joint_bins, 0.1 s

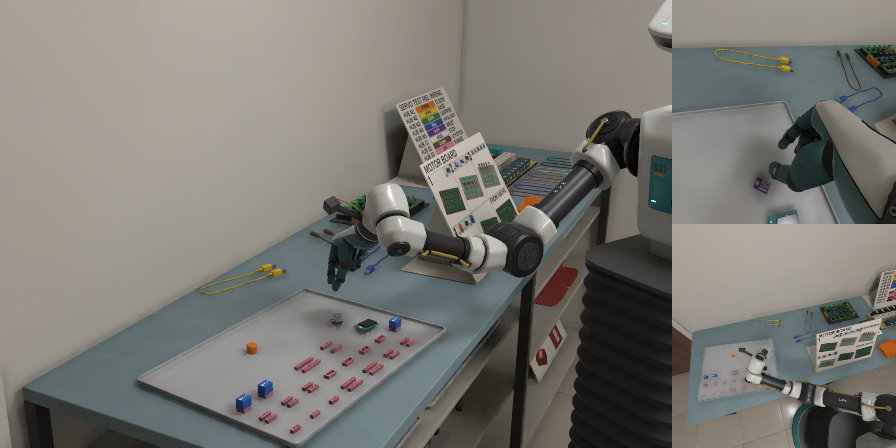R joints 54 2 63 -39 -101 99, 626 -363 90, 30 -7 -95, -26 -96 -1, 9, tips 15 30 125, 15 64 125, 6 44 74, -10 40 66, -21 39 60. Torso joints 280. Base. Camera 1424 950 722, -50 -81 -31, -85 52 0

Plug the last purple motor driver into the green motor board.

125 125 127 125 130 134 22 128 128 128 128 128 128 128 128 128 128 128 128 128 128 128 128 128 128 128
